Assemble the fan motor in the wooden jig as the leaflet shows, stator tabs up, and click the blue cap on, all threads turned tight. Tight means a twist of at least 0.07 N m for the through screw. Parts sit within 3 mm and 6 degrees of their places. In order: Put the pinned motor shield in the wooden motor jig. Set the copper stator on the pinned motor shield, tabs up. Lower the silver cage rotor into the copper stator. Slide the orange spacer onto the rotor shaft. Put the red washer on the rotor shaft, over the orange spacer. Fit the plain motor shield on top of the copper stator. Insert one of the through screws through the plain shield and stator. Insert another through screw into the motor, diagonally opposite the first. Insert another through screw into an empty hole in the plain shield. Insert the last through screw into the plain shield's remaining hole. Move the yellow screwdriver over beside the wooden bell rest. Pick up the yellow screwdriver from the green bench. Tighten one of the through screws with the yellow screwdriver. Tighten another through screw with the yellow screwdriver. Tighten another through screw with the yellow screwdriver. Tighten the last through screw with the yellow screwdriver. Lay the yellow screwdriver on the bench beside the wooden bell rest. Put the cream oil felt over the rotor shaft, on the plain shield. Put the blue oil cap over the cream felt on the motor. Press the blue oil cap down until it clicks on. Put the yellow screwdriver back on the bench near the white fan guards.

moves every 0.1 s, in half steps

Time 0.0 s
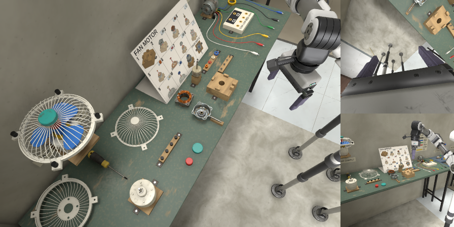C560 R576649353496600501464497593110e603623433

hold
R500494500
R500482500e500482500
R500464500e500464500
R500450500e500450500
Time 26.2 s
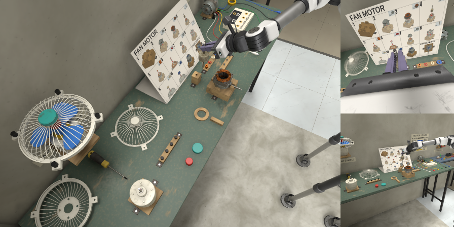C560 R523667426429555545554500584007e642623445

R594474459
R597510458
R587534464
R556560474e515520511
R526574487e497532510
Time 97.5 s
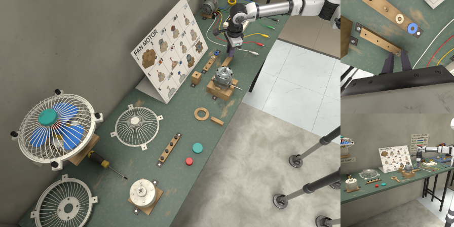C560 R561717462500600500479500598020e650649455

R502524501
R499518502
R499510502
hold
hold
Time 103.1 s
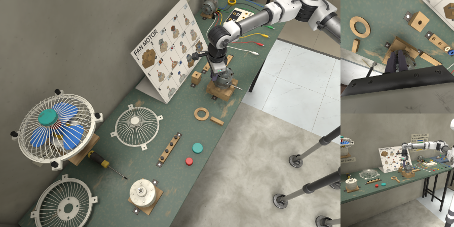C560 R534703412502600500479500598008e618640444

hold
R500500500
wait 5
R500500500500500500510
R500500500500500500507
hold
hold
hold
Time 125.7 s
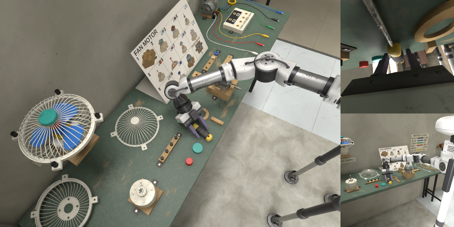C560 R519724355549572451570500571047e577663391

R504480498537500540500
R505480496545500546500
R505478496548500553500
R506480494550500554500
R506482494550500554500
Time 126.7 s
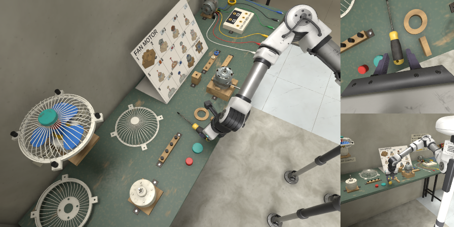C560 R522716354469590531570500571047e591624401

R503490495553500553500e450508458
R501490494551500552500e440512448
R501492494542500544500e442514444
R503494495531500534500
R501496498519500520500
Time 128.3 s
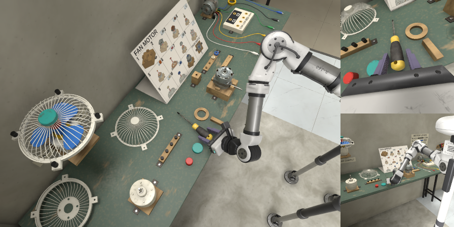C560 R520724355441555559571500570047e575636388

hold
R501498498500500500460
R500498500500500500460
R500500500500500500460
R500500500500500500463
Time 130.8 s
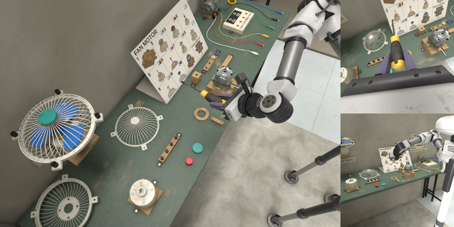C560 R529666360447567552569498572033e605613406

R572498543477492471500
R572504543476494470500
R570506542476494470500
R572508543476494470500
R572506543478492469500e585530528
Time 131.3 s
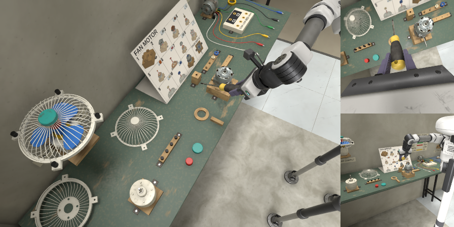C560 R547666371464587532563498577033e629621418

R573504541478492469500e583522519
R573504541477492471500e577524514
R575506542476494470500
R575514542476494470500
R573528541478492469500e565520502
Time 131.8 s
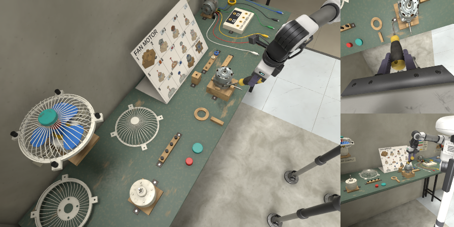C560 R566668381486598511557499582033e648628422

R563556535483494474500e560514499
R549578528486496480500e547526502
R529580514e528536504
R508564507498498496500e509530505
R489530507
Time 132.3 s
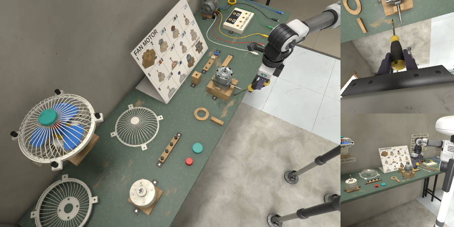C560 R576684387500600500554500584033e658635423

R473502515500500500500
R464484523
R460482526
R460484526
R458488525
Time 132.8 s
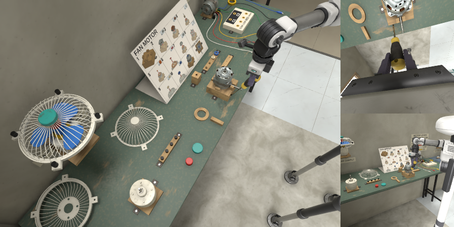C560 R568682392501600500554500584033e652634423

R460488526
R460490526
R463494525502500501506
R465496522
R472498517
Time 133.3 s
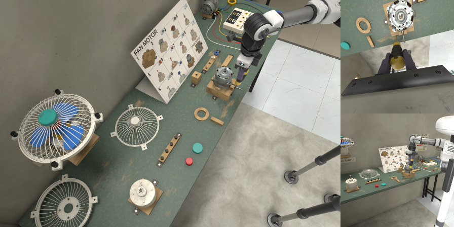C560 R558680398501600500554500584032e644633423

R481498512
R489500507
hold
hold
hold
hold
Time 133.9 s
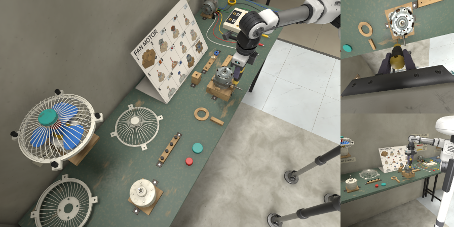C560 R555680400501600500554500584032e642632423

hold
R503490499502468501490
R506480497502434501500
R509474496500412500500
R509474496498408499500e504490498
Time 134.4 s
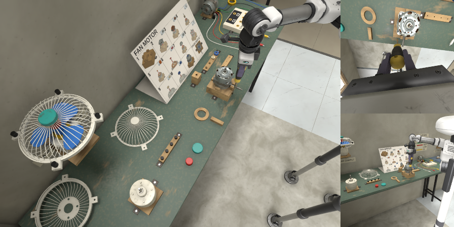C560 R557677399500600501512499599031e643633423

R506472497499402497500e502482497
R504466498501396498500e504468493
R501460498500392500500e504470493
R501456503500390500500e499474493
R499454502498388499500e498470492
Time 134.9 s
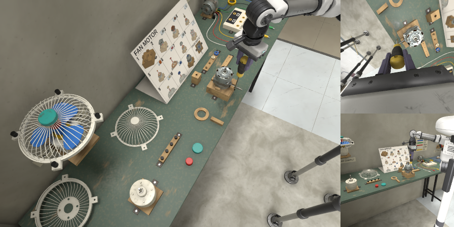C560 R557667399500600500429499571031e643627422

R496454502501386498500e491482495
R490462506501386498500e487482495
R483472509500386500500e482488495
R479476513500386500500e480490495
R477478512500388500500e481486494
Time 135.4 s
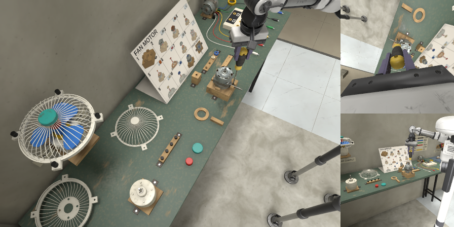C560 R554659401499600500402499480031e640623420

R478484511501390498500e479496497
R483492509501392498500e481494496
R486502508500396500500e489498499
R489508507500402500500e490508501
R490512506500408500500e487524507
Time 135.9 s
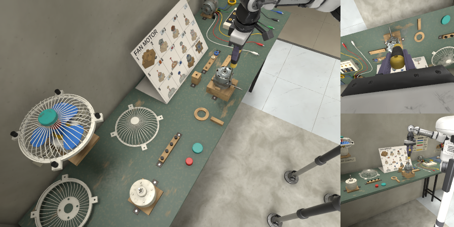C560 R550659403500600500454500411031e636622420

R490512506500418500500
R493508505500448500500
hold
hold
hold
R501500503
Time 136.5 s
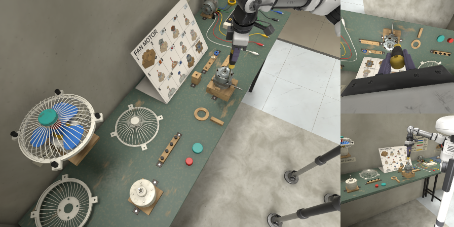C560 R549660404500600500483500402031e634626421

R499502506500498500500
R499506506
R499510502
R500512500
R500512500501508498500
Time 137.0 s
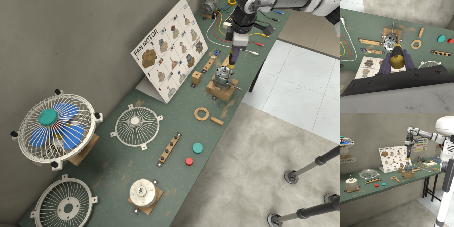C560 R549661405499600500483499401031e635627421

R500512500501550498500
R499514502501594498500
R501514503498620499500
R501514503498626499500
R501514503500628500500
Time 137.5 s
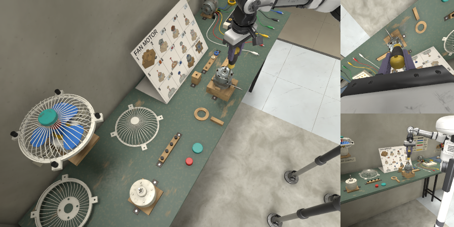C560 R549661405499600500415499447031e636622420

R502512501500628500500e514462487
R502512501500628500500e513458485
R502512501501622498500e503476490
R501512503501596498500e497502501
R501512503501566498500e498508503
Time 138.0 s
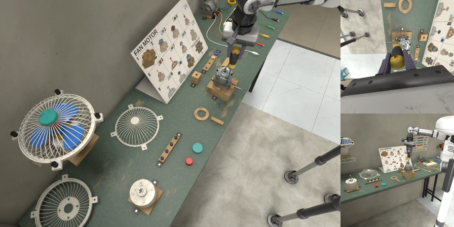C560 R549661405499600500408500539031e638616418

R501512503500548500500
R501512503501542498500
R501512503501542498500
R501512503501548498500e499506502
R502512501501576498500e500510504
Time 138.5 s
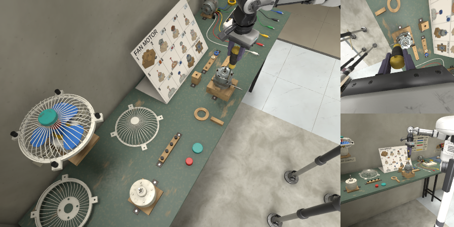C560 R549661405499600499430500571031e638615417

R502512501501604498500e497512505
R502512501501622498500e499502502
R502512501501628498500e501498498
R502512501501628498500e500500500
R502512501501622498500e501496498
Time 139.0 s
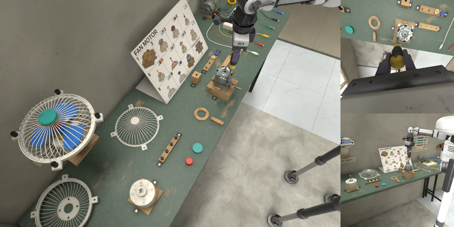C560 R549661404499600499526501597031e638615417

R502512501501596498500e499504502
R502512501501566498500e495514504
R501512503499548497500e495512504
R501512503499544497500
R501512503499542497500
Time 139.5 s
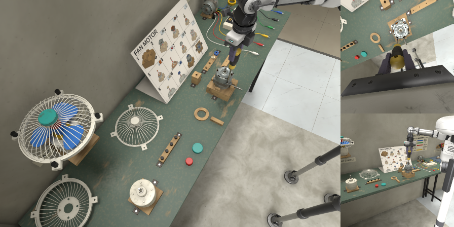C560 R549661404499600499571501570031e638616418

R500512500501548498500e498496499
R500512500501574498500e496508502
R500512500501604498500e498500499
R499512502499622497500e496508502
R501512503499622497500e498498499
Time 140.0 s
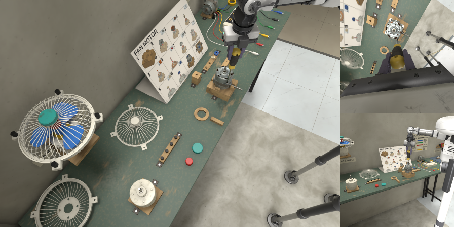C560 R549661404499600500600501500031e638615417

R501510503499596497500e498496499
R502508501501566498500e499504502
R502506501501548498500e494516506
R502504501499544497500
R501504503499542497500
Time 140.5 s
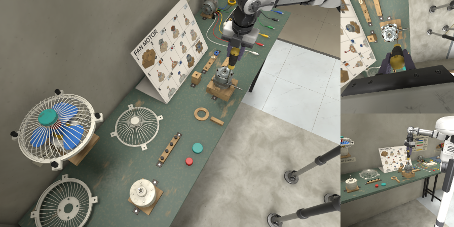C560 R549661404499600499586501450031e638616418

R502502501501532498500
R502502501501478498500
R503502499501416498500
R502502501501378498500
R502502501501370498500e492526509
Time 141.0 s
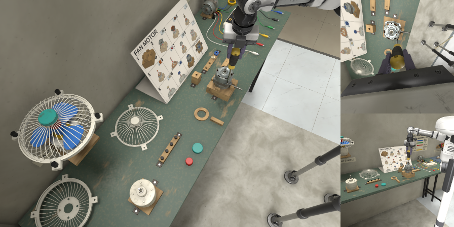C560 R549661404499600499600501497031e637619419

R502502501501372498500
R502502501501372498500
R502502501501370498500e493520505
R502502501501370498500e497504501
R502502501503372499500
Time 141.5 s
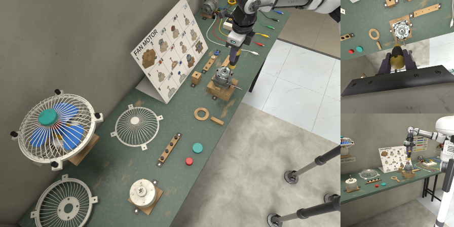C560 R549661404499600499547501588031e636624420

R502502501503372499500e501494498
R501502503501370498500
R501502503501370498500e501494498
R501502503501372498500e498498499
R501502503501372498500e498496499
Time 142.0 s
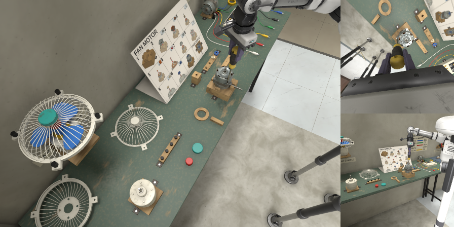C560 R549661405499600499442500582031e636624420

R499502502501370498500e498496499
R499502502501370498500
R499502502503372499500e498498499
R499502502503372499500e498498499
R499502502501370498500e496502500
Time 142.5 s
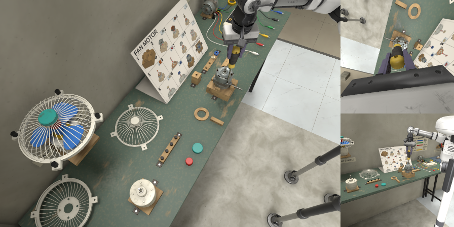C560 R549661405499600499401499484031e636624420

R499502502501370498500e498496499
R500502500501372498500
R500502500503372499500e501496498
R498506499503370499500e498500499
R500510500501378498500
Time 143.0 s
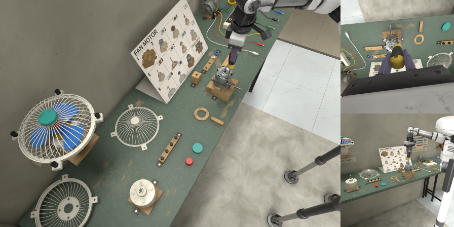C560 R549661405499600500471499404031e636624420

R500510500501420498500
hold
R500510500501494498500
hold
hold
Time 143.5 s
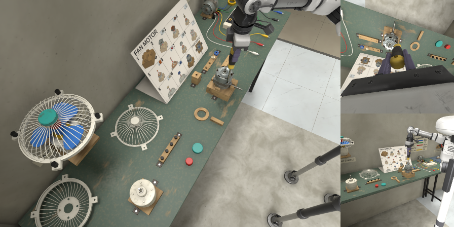C560 R549661404499600500495500400031e635626421

R499500502
R499490502
R500488500
hold
hold
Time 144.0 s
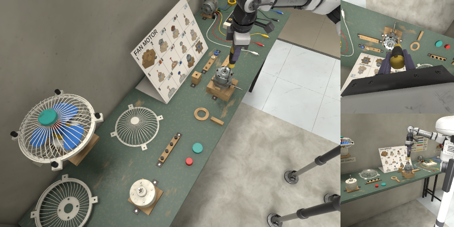C560 R549660405500600500495500400031e635625421

hold
R497502501
R496504500
R496506500
R498508499
R500510500
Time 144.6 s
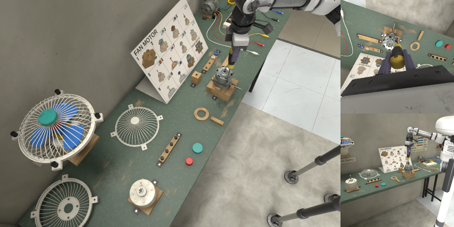C560 R548661404500600500495500400031e634625421

R500512500499508502500
R499512502499550502500
R499514502499596502500e510476494
R499514502499624502500
R499514502499630502500
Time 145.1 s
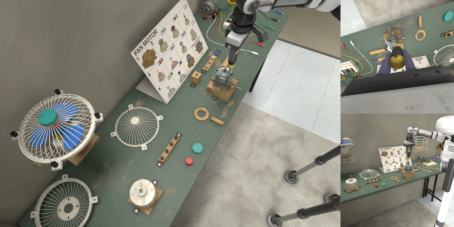C560 R548661405500600500436500423031e636621419

R499514502499630502500
R499514502499630502500
R499514502501630503500e507488495
R499514502501626503500e504494498
R499514502501598503500e504498500
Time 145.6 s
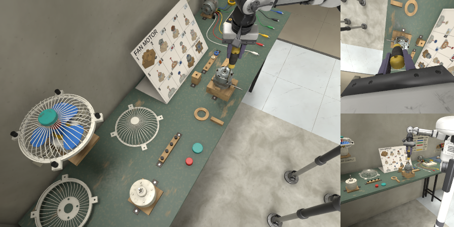C560 R549661404500600500402500521031e637615417

R499514502501568503500e502508504
R499514502502548501500e501518507
R498514503502544501500e502512505
R498514503502544501500
R501514503502550501500
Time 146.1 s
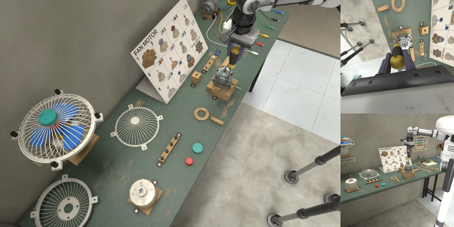C560 R549661404500600500419500559031e637616418

R501514503502578501500e504502500
R501514503502602501500e503504502
R499514502502592501500
R499514502502566501500
R499514502502550501500e500514504
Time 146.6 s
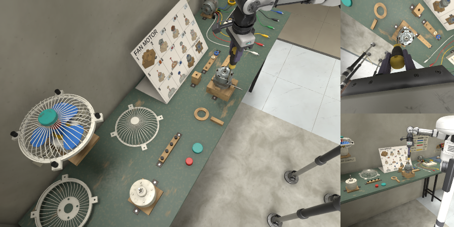C560 R549661404500600500473500596031e637614417

R498514503502544501500e498522508
R498514503500544500500e499514506
R500514504500550500500
R501514503502578501500e504494498
R499514502503608499500e501498498
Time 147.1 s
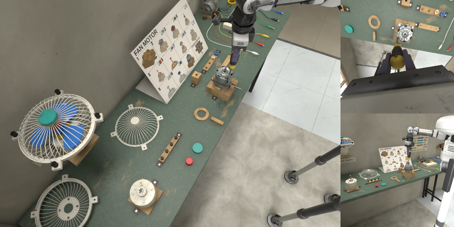C560 R549661404500600500524500597031e637615417

R499514502503626499500e499504502
R499514502503624499500e498508503
R501514503502598501500
R501514503500566500500
R499514502501548498500e500500500
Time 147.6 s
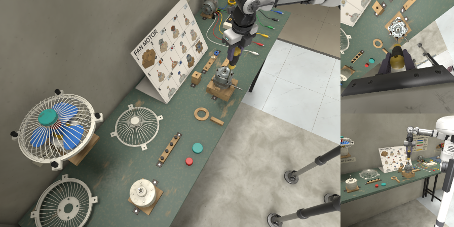C560 R549661404500600499587501549031e637614417

R499514502501544498500e494516506
R499514502501544498500e496518507
R501514503500550500500e503504502
R501514503500578500500e505488496
R499512502500608500500e500500500
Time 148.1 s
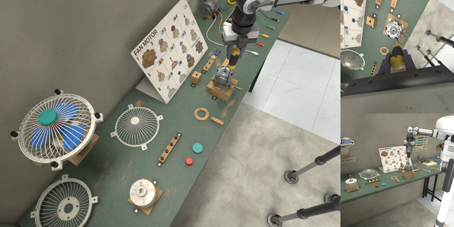C560 R548661404500600500600500499031e637615417

R499508502501626498500e498498499
R499504502501614498500e495512504
R500504500500532500500
R502504501500446500500
R502504501500418500500e494516506
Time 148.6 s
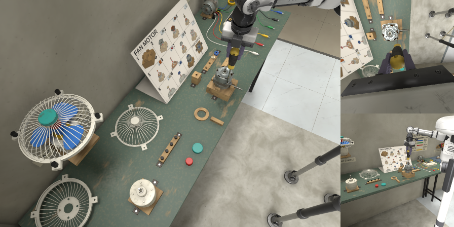C560 R548661404500600500595500470031e636618418

R502504501501434498500
R500504500501452498500
R502504501501456498500
R502504501500456500500
R502504501500450500500
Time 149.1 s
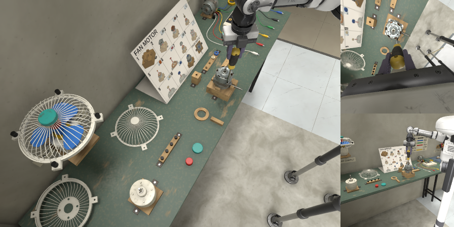C560 R548661404500600500599500511031e636620419

R501504503501424498500
R501504503501394498500
R501504503501376498500e499508502
R502502501501372498500
R502502501503370499500e504490498
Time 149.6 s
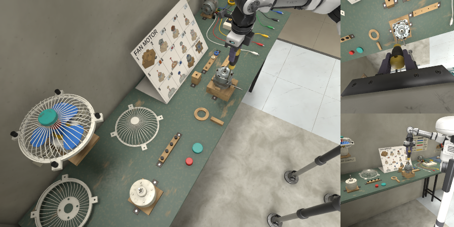C560 R549661404500600500549500587031e635624420

R501502503503370499500e503496499
R500502504501370498500
R500502504503372499500e500498500
R498502503503372499500
R499502502502372501500e505492498
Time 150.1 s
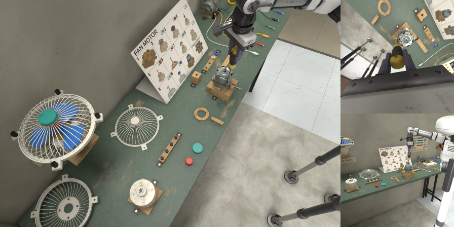C560 R549661404500600500444500583031e635624420

R498502503502370501500e501496498
R498502503502370501500
R497502501502370501500e503498499
R497502501502372501500
R497502501502372501500e503496499
